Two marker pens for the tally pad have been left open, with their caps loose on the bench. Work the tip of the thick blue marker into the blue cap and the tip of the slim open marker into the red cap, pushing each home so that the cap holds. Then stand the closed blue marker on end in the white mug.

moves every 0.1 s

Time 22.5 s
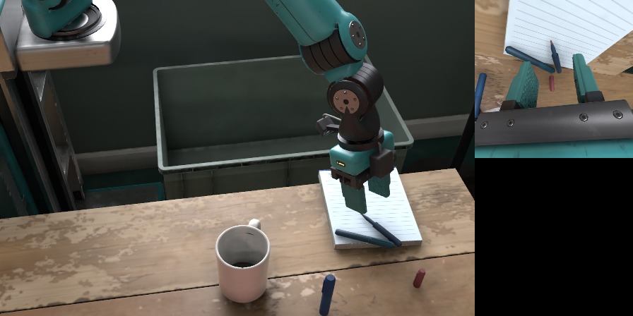C544 R549671399521594474578500562046e491567438

R510506487490500492500
R513509484488500491475
R513512484488500490500
R511512487490500491500
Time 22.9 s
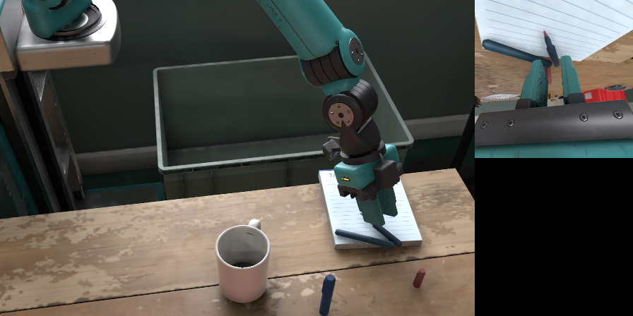C544 R554676392532585459578500562021e494573438

R506511492493500495500
R504510496496499497500
R502507498
R500504499500500500500
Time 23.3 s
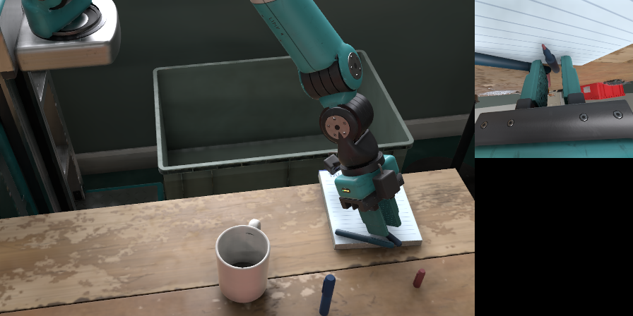C544 R555679390536582455578500563021e495577437

hold
hold
R500500501500500500480
hold
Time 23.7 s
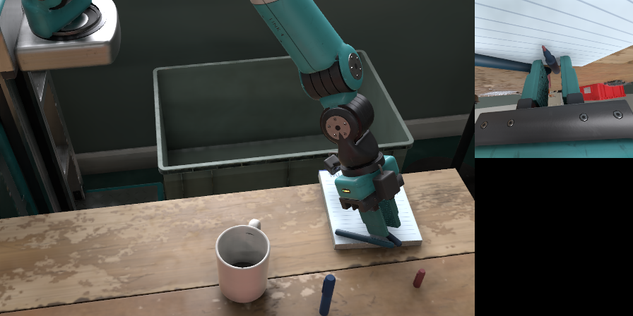C544 R555679391535582456578500563011e495578437

hold
hold
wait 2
R500500500502503497500
R501499501505507494500
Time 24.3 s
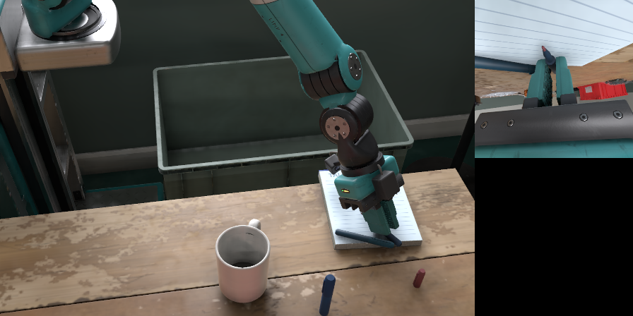C544 R555679391536582456580497560010e495578437

R501499502509512489500
R503498503512516485500
R503497504517520482500
R503497505520523480500
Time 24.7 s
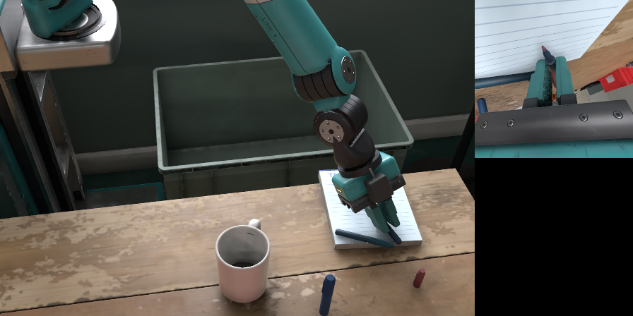C544 R556678392544581462588468535010e494576435

R503497505522525479500
R504497505523524480500
R504496504524524481500
R504496505526524481500
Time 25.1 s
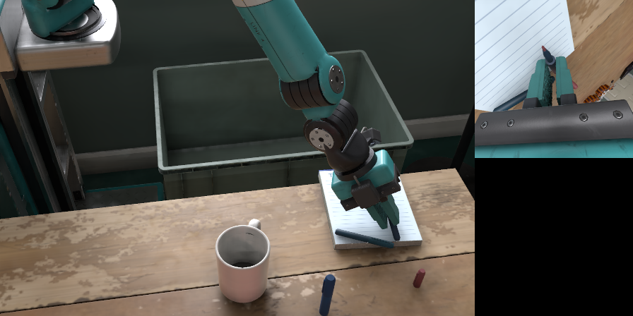C544 R558677394556578471579439488010e491574431

R504496505526524482500
R504496505527523482500
R504496505528522483500
R503497505529522484500
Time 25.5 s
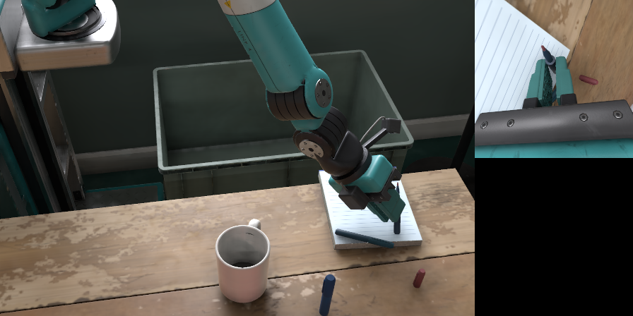C544 R560675396567572480550437441010e488575427

R503497506530521486500
R503497506532521486500
R503497506532520487500
R503497505532519487500
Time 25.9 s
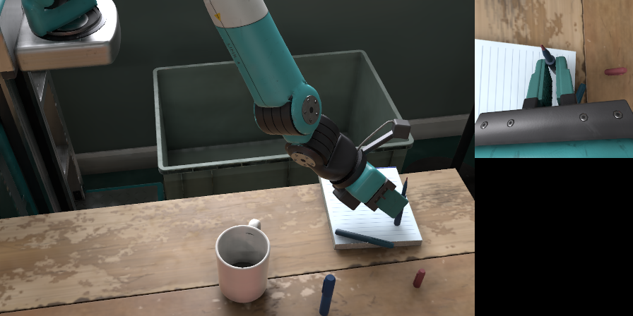C544 R561674399576564490516466407010e486576423

R503497504529516489500
R503496503525513491500
R502497503518510494500
R501499502512506496500
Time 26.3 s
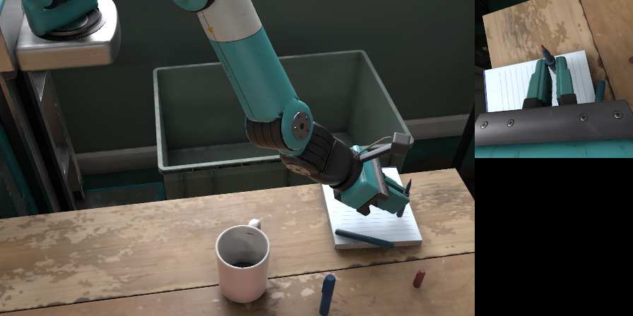C544 R562673400582557495497497400010e485579419

R501500501506503498500
R500499500
hold
hold
hold
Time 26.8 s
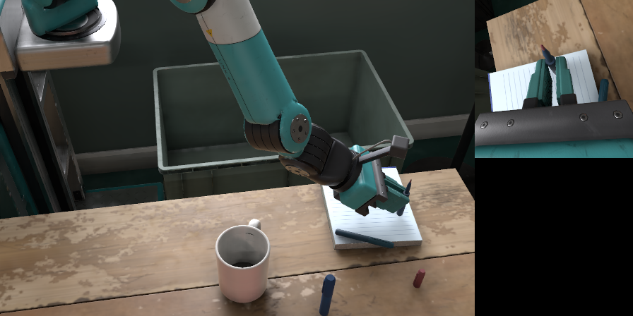C544 R562672400582557496495500400010e484580419

R500502500
R500504500
R500505500
R500504500
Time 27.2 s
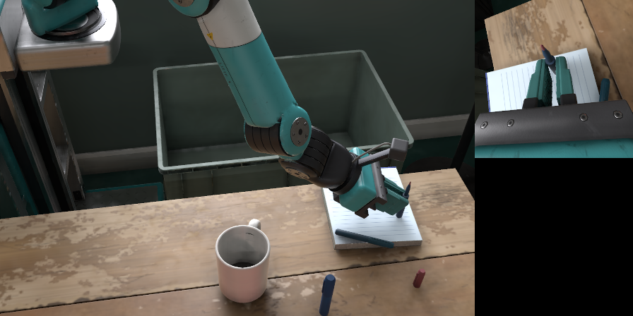C544 R562674400582557496495500400010e485581419

R500505500
R500500500
hold
hold
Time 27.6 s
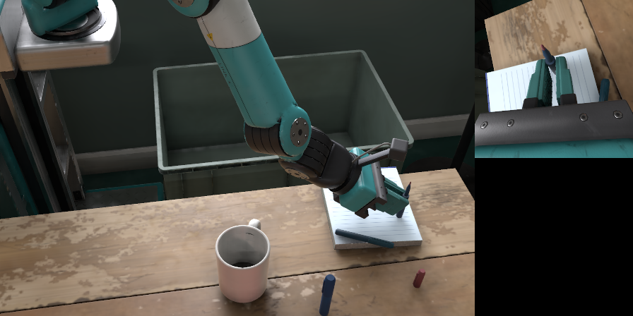C544 R562674400582556496495500400010e485581418

hold
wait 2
R500500500500500500524
hold
hold
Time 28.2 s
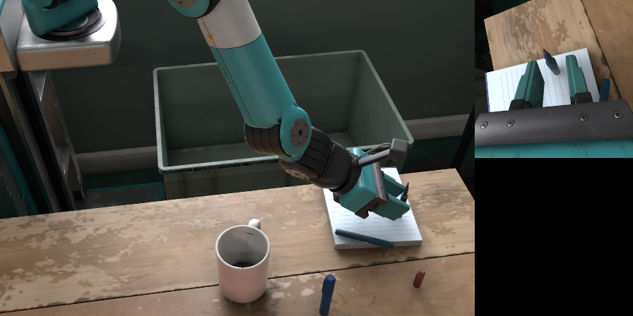C544 R562674400582557496495500400034e485581419

hold
R499499501
R497497501
R494495499
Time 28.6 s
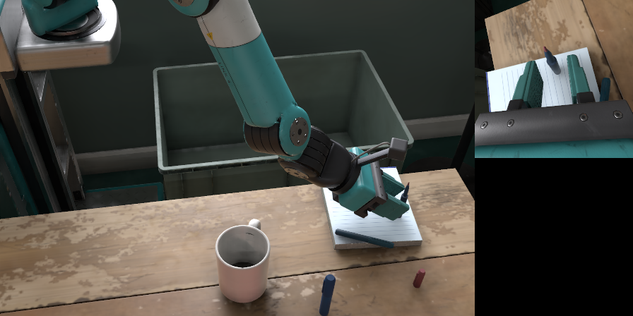C544 R561673400582557496495500400034e484580419

R489493493500500501503
R485492487500500502505
R485492477500500503500
R488493468500499503503
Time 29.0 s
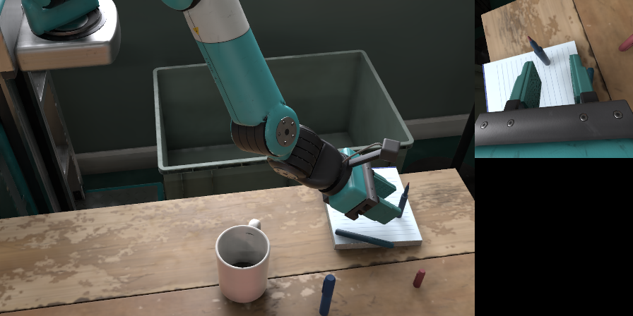C544 R556670395581559496495500400039e480577415

R494496457500499504500
R500499454500500504500
R505500456500500504500
R507501465501500503500
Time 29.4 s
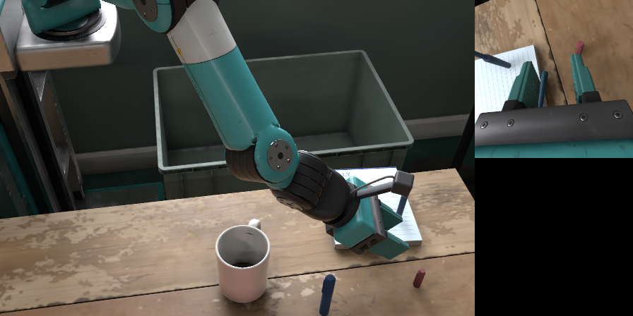C544 R556669377578563497496500400042e476582409

R507500476
R505500484500501501500
R503499492
hold
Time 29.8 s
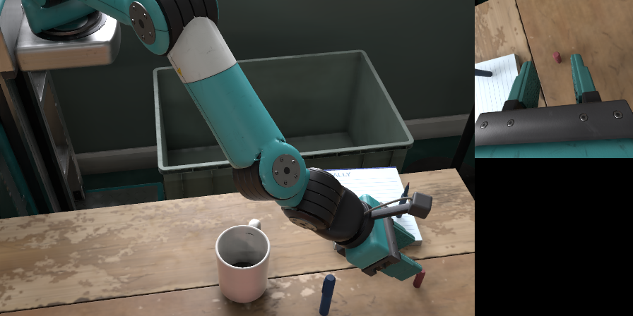C544 R558670369576565497495500400042e475588407

hold
R500500501500500500491
R502504500
R503509500500500500493
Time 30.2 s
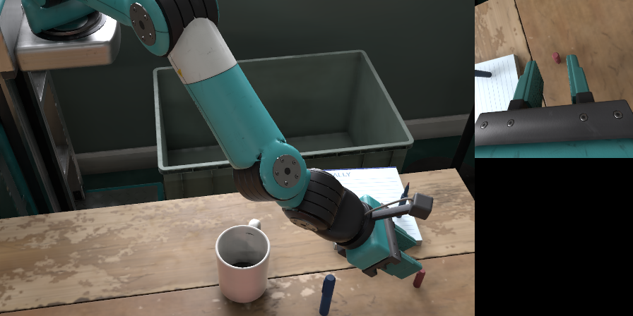C544 R558670369576565497495500400033e475589407

R506515499
R507518499
R508519499
R506517500
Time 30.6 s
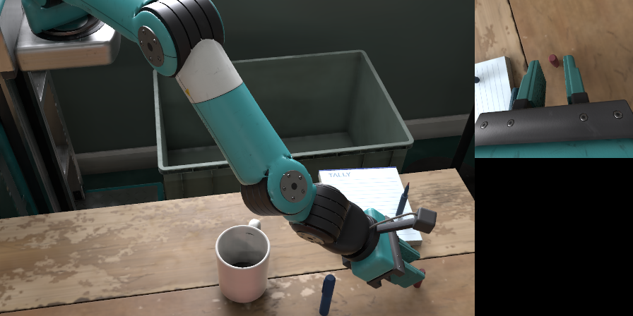C544 R561677368576565497495500400026e477597407

R505513500
R503508500
hold
hold
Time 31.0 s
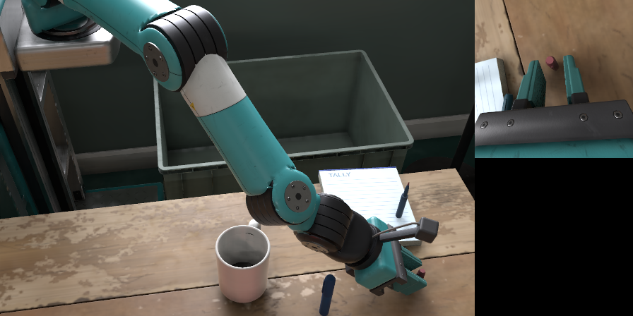C544 R562681368576565497495500400026e478602407

R500499500499500500474
hold
hold
hold
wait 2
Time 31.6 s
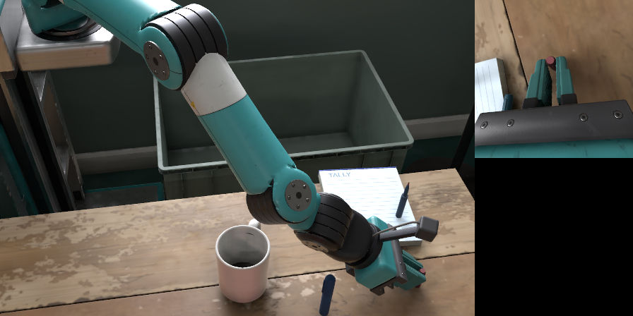C544 R562681368576565496495500400010e478601407

R500494501
R500485501
R500473502
R500465505
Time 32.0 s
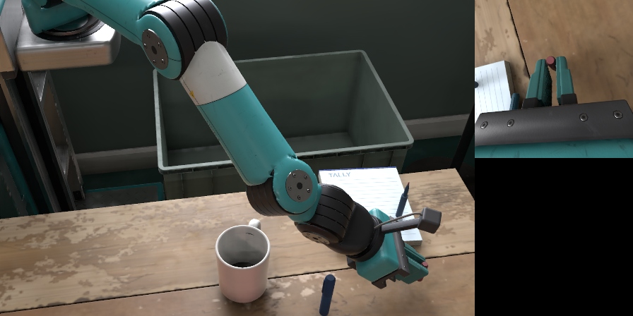C544 R562675369576565496495499400010e478595407

R500460514
R499461524
R498465537
R498472547
